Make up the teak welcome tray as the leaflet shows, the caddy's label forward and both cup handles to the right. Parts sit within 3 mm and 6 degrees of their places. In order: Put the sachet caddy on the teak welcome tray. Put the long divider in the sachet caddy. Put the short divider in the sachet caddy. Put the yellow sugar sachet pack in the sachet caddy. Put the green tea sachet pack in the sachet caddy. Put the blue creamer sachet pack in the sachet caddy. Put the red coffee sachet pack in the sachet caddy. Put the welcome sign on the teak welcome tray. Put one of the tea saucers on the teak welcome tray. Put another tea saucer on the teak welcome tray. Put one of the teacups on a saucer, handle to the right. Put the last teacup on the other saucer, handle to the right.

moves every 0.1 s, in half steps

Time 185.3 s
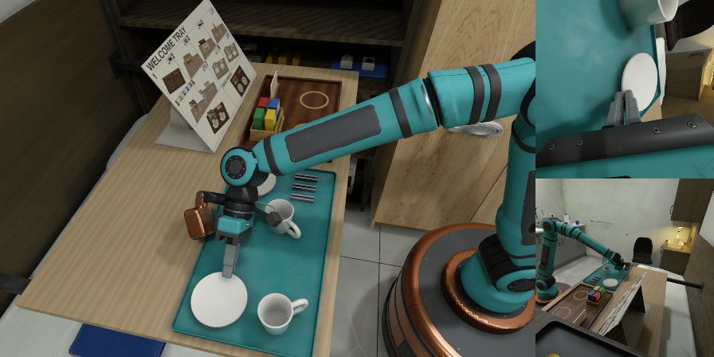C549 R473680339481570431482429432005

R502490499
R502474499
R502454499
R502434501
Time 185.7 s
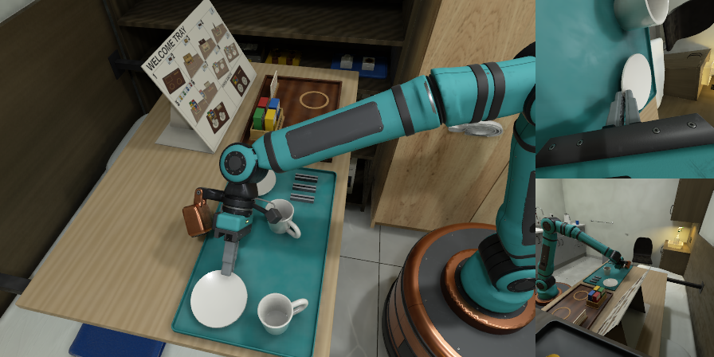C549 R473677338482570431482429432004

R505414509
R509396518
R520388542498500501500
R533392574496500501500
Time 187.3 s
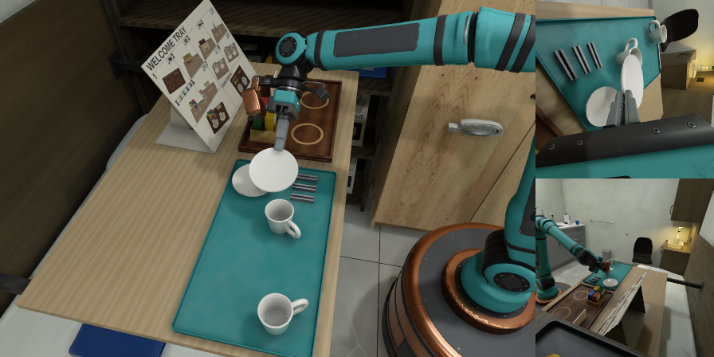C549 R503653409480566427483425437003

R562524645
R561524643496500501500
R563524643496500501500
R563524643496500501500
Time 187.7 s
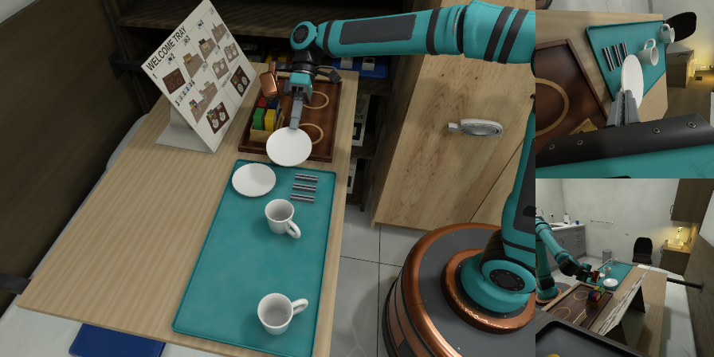C549 R513657432479564426483423438003

R563526642496500501500
R561528643
R559534635496500501500
R554542622
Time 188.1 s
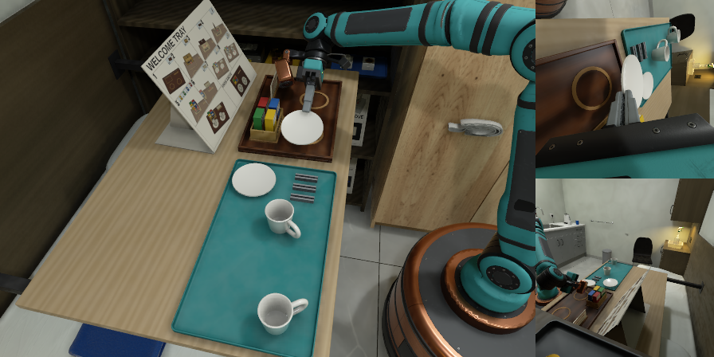C549 R521661453479562425484422440003

R542550594
R526550559
R514542527
hold
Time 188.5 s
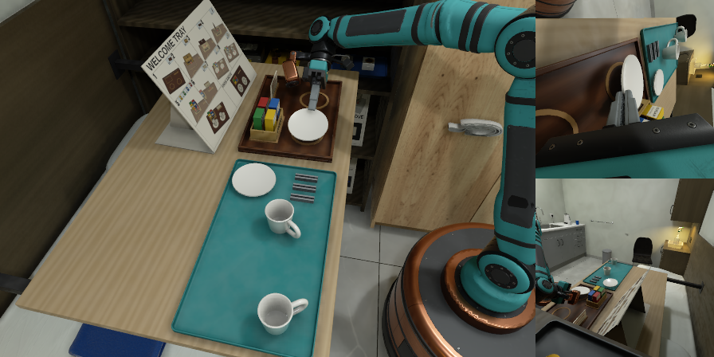C549 R526670465479562424484421440003

R502510501
hold
R502498499498500501500
hold
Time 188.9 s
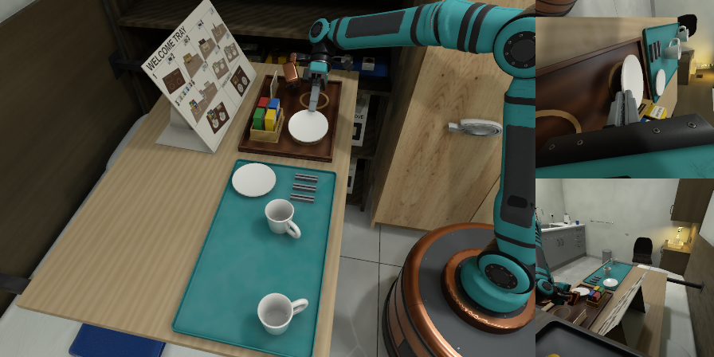C549 R527670466479562424484421440003

hold
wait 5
R499504496
R499514496
R499522496
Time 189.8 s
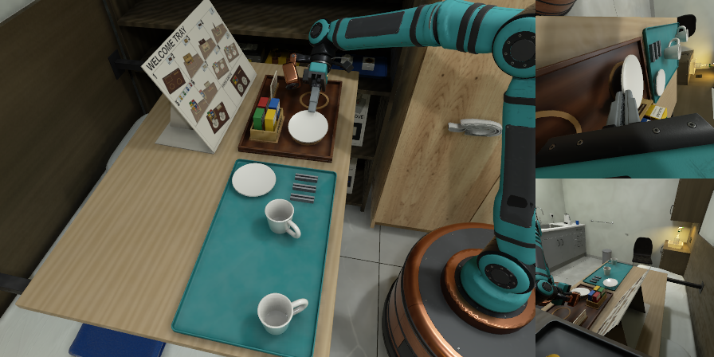C549 R526671465479561424484421441003

R500526500
R500526500
R501524502
R500520500
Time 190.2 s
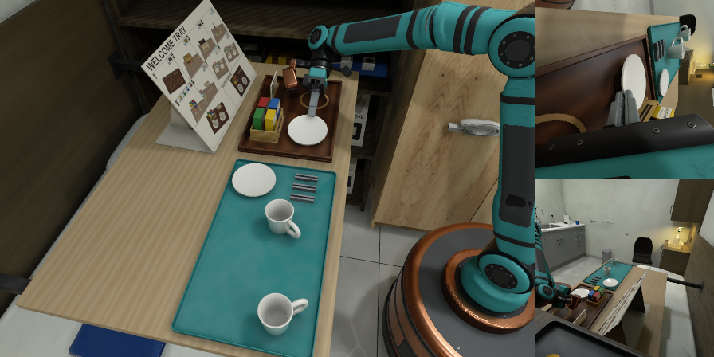C549 R526675466479561423484421441003

R501516498
hold
R501504498
hold
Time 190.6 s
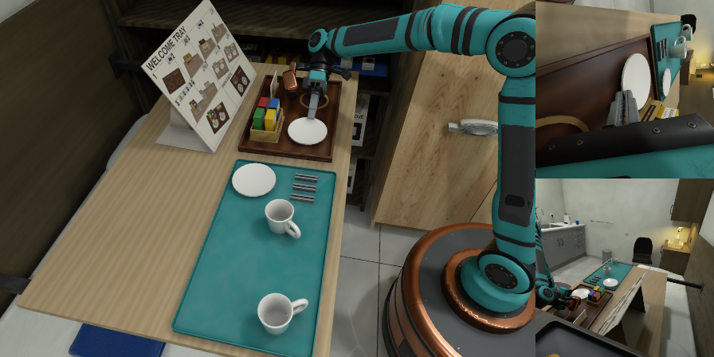C549 R526678466479560423484420442004

hold
R501500498502500499510
R501500498502500499508
hold
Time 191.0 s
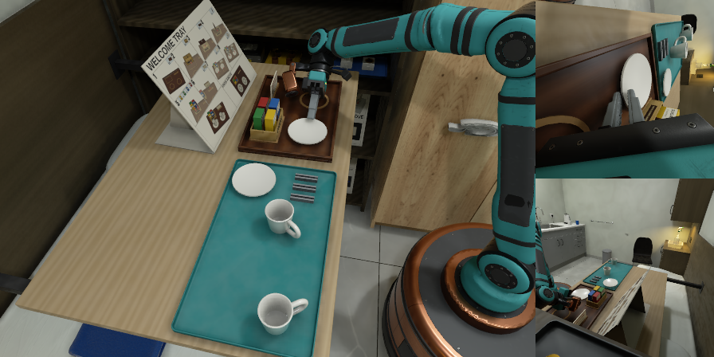C549 R526678466479561423484421441012

hold
R501496498502500499500
hold
hold
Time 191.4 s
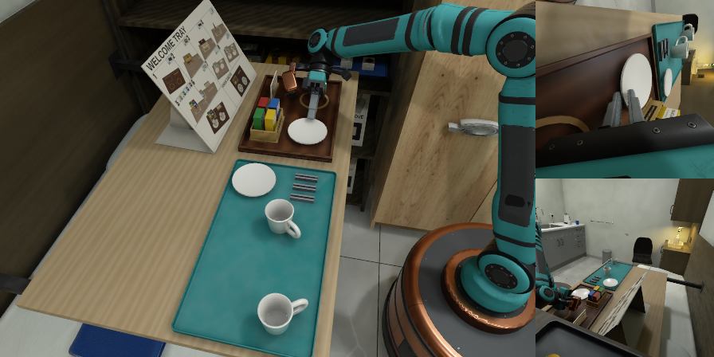C549 R526678466479561424484421441012

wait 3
R501498496
R500496494
hold
hold
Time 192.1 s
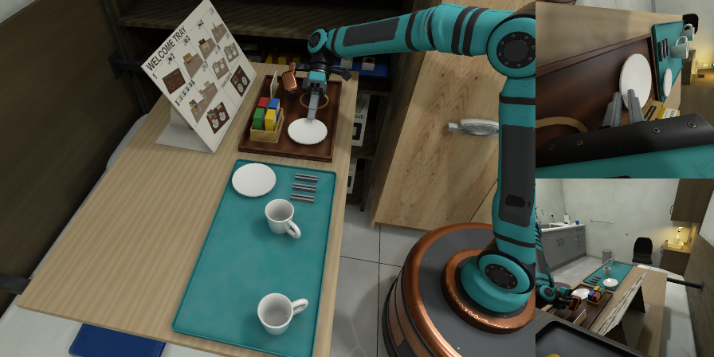C549 R526678465479562424484421441012

hold
R502488508
R504478513
R499458502500506500500
R490444478502516499500
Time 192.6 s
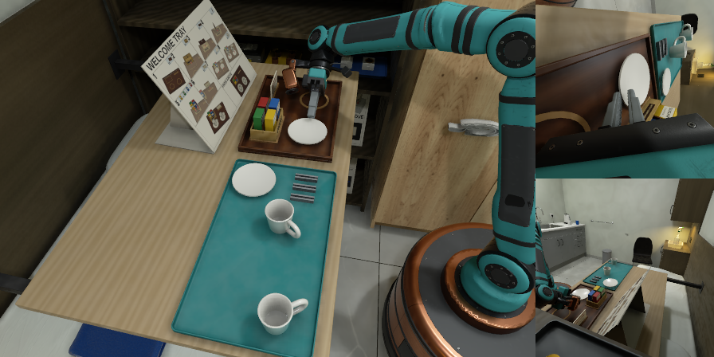C549 R526676467479562424484421441012

R471446435504534499500
R456456398506552498500
R444472374508564497500
R438482363507572497500
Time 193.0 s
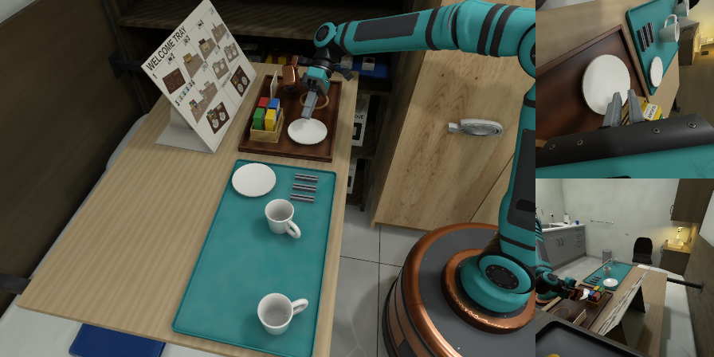C549 R520668454463564433469423444012

R439490362507574496500
R438492363507574495500
R440494364506574495500
R443498365505574494500
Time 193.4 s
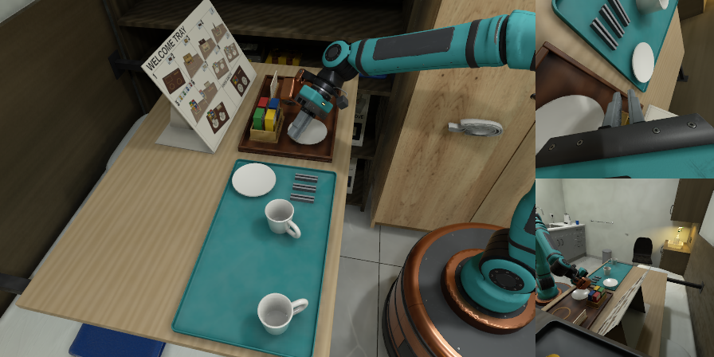C549 R509667432442568455446426459012

R448510373505570494500
R455522389503562495500
R468532423502542496500
R485538456503524499500
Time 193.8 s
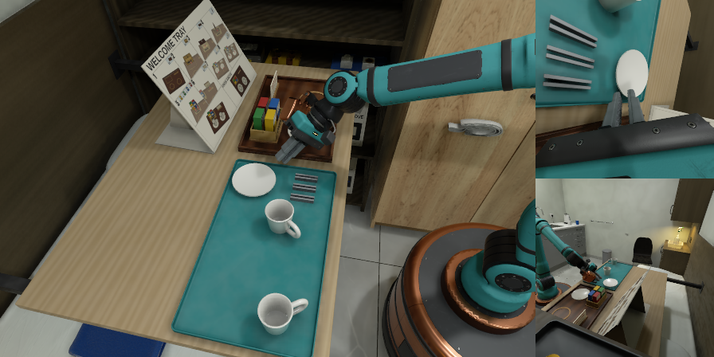C549 R502670415433571477433429477012

R495530482
hold
hold
hold
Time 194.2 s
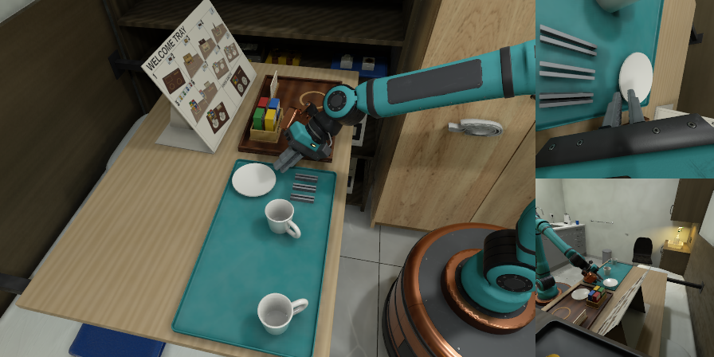C549 R501674412432571482431430482012

hold
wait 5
R497506497
R491514495
R485522494
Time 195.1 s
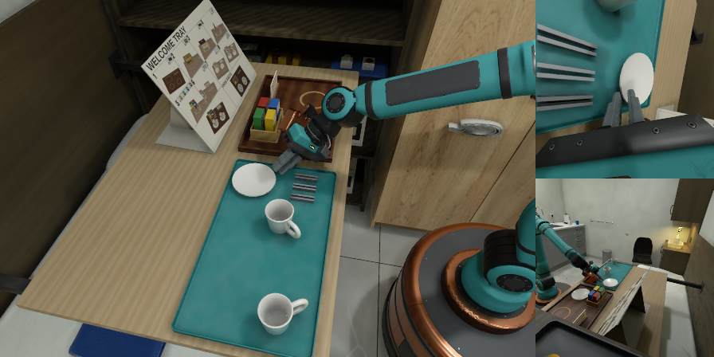C549 R500676411432571482432430481012

R483522493
R485520494
R486514496
R492508498
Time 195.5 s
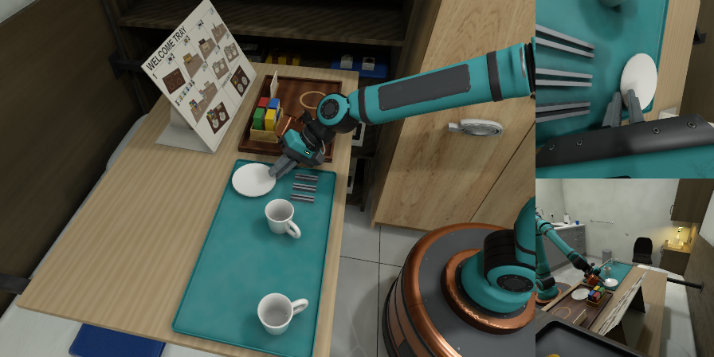C549 R497679410432571482431430481012

R497502497498500501500
R501498498
hold
R502498501500500500500
hold
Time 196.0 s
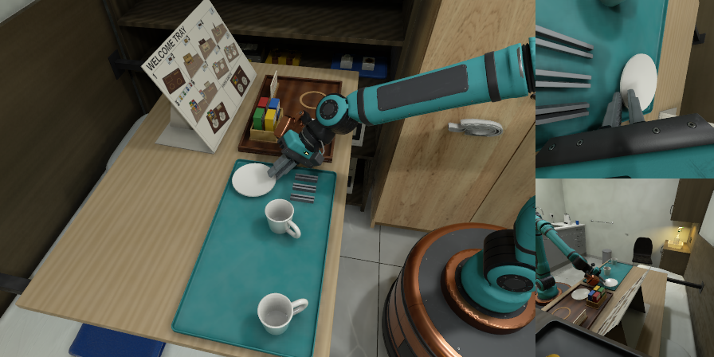C549 R497680410432571481432429482012

hold
R502498499500500500488
hold
hold
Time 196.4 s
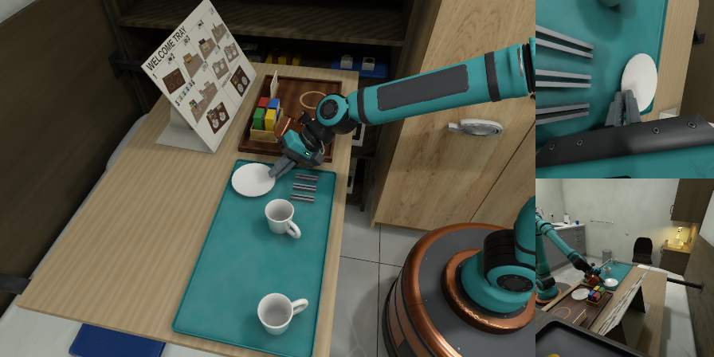C549 R497679410431570481432429482006

hold
R502490501
R502472501
R502450501
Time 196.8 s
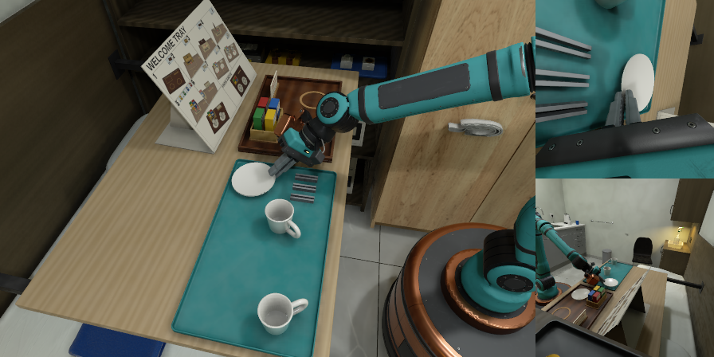C549 R497677410431570481432429482005

R502428501
R517420507501508498500
R544416522500520500500
R583430540501538502500
